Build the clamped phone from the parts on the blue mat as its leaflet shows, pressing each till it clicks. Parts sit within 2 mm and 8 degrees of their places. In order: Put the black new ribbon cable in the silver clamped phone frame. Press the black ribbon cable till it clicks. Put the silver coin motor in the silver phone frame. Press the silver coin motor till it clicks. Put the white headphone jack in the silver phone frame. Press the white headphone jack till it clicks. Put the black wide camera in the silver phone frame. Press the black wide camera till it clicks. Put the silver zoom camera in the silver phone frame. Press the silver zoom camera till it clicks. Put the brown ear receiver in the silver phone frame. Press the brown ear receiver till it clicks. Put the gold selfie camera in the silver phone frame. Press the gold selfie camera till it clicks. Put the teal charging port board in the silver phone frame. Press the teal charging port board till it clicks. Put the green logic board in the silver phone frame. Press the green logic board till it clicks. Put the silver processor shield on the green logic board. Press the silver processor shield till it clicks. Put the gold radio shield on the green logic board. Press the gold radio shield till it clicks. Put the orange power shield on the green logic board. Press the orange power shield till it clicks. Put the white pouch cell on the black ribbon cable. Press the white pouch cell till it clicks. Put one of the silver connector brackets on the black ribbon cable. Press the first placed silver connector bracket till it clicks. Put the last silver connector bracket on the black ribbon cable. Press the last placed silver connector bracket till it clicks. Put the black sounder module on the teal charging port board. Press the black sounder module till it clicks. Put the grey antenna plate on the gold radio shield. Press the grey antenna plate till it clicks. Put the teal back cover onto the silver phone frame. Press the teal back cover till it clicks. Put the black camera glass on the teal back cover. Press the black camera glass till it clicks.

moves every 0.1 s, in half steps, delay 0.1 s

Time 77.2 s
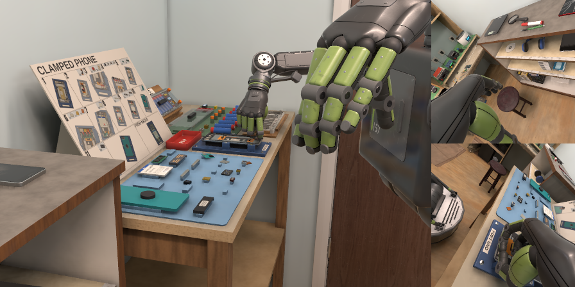C517 R531591562499600500467500406000t518540604i523549605m507544568r490540560l479540554e609538584 L533527358500600501581500558096t515512623i521394624m504394625r487393622l472396602e592518320

R500500500t500508498i497496499m500500497l500501498
R500490500m500500497r500501498
R498484501i499494497m500501498l500501498
R500486500r499501499
Rm500501499r499501499
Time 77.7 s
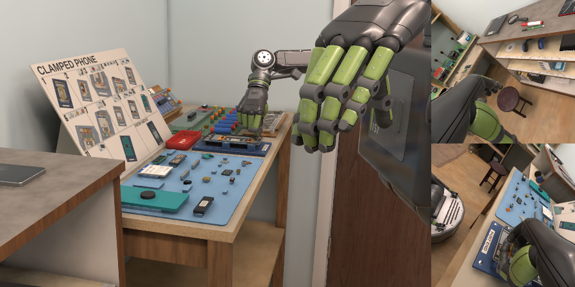C517 R531588562500600500467500406000t517540606i520550607m507544563r490541557l478542551e609538584 L533527358500600500581500558096t515512623i521394624m504394625r487393622l472396602e592518320

Rr500501499
Rr500501499
R497496499
R494480496t501503497i499498497m500500502r500500502l500499501
R489464485500502500500t501495501i499506500m500499506r500498507l501498505e492506501
R473466457500504500500t500489502i498513501m500497509r500498506l500499506e474506505
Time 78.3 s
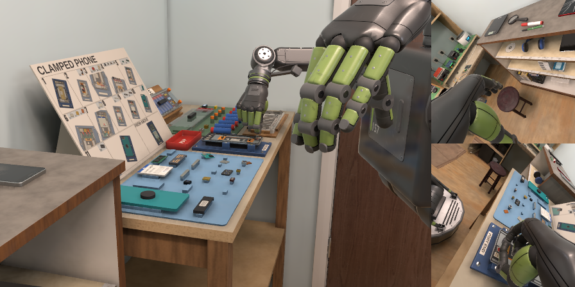C517 R531585561500600500467500406000t517540606i520551607m507545564r490542557l478541551e609538584 L533527358500600501581500558096t515512623i521394624m504394625r487393622l472396602e592518320

R455474430500506500500t500489502i498513501m500499505r500499507l501498507
R439486409500508500500t500494500i498508500m500500506
R432496396500510500500i499503500r500500502
R429500391500512500500r500500501l500500501
R429500391500514500500
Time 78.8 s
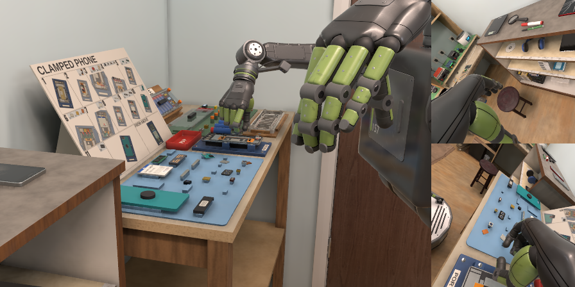C517 R517581539500600500460500408009t517530607i518564608m507543574r490541565l479539559e596537586 L533527358500600500581500558096t515512623i521394624m504394625r487393622l472396602e592518320

R429500391500514500500
R429500391500514500500
R429500391499514503500e387488470
R431500395499514503500
R434502402501512502500
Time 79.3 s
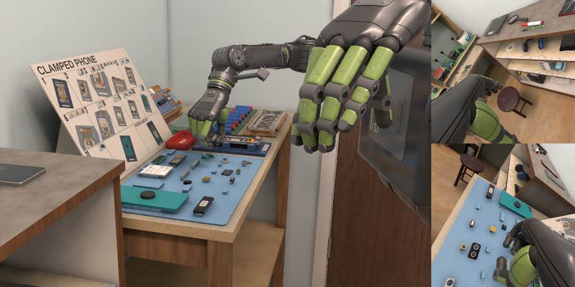C517 R498581510500600500449500414009t517530607i518564608m507543574r490540566l479539560e566534582 L532527358500600500581500558096t515512623i521394624m504394625r487393622l472396602e592518320

R442510414500508500500
R458526437498506501500
R475540461
R488540483e481508486
R497530497501502502500
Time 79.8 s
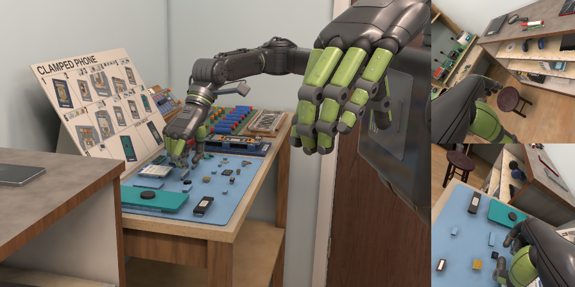C517 R486587491501600500444500417009t517530607i518564608m507543574r490540566l479539560e545535572 L532527358500600501581500558096t515512623i521394624m504394625r487393622l472396602e592518320

R499516503
hold
hold
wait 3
R503498503
hold
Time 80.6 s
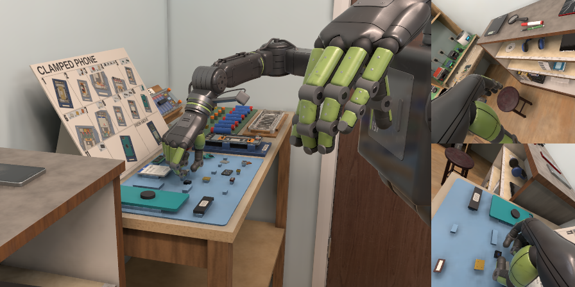C517 R486590492500600500443500418009t517530607i518564608m507543574r490540566l479539560e544535571 L532527358500600501581500558096t515512623i521394624m504394625r487393622l472396602e592518320

hold
hold
R499508498
R496516495
R496518495
R497516497
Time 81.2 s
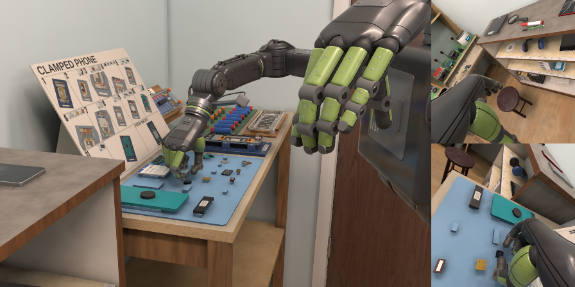C517 R485593491500600500443500418009t517530607i518564608m507543574r490540566l479539560e544536571 L532527358500600501581500558096t515512623i521394624m504394625r487393622l472396602e592518320

R500512500
R501508502
hold
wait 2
Rt500505500i501495500
R500500500
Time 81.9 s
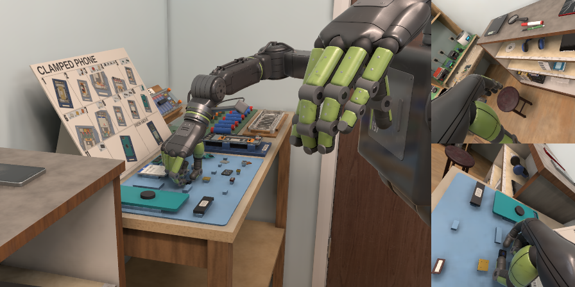C517 R485595491500600500443500418009t517530607i518564608m507543574r490540566l479539560e543537570 L532527358500600501581500558096t515512623i521394624m504394625r487393622l472396602e592518320

Ri501495500
Ri500495500
Rt500497500i500499500
Rt500500498i500498498m500500499r500500499l500500499
Rt501502498i501497498m500500497r500500497l501500497
